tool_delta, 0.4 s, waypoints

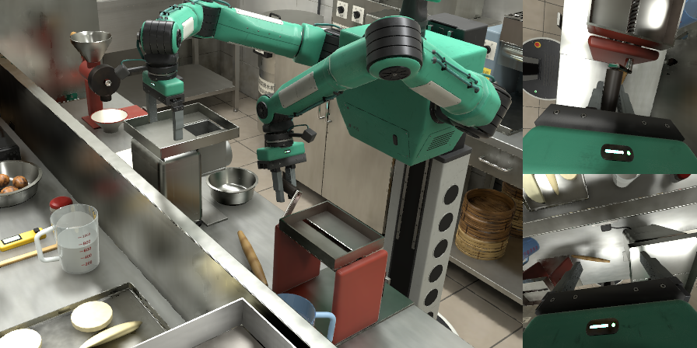R -207 604 1334, 0 100 0, -59 0 81, 110. L 79 756 1287, 14 93 -33, -80 -9 -59, 25. Camera 967, 1 48 88, 100 -3 0

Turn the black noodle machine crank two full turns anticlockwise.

R500501500500500500500 L472462569502500501476
